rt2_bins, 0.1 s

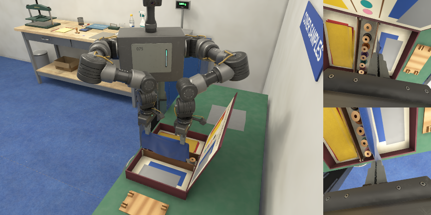R 408 -38 1004, -1 0 -100, 89 -47 -1, 2. L 495 128 1005, 0 0 -100, 88 -47 0, 2. Base. Camera 1308 -41 1752, -83 7 -56, 8 100 0

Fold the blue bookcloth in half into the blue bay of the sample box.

0 128 128 128 128 128 128 253 128 128 128 128 128 128 255 128 128 128
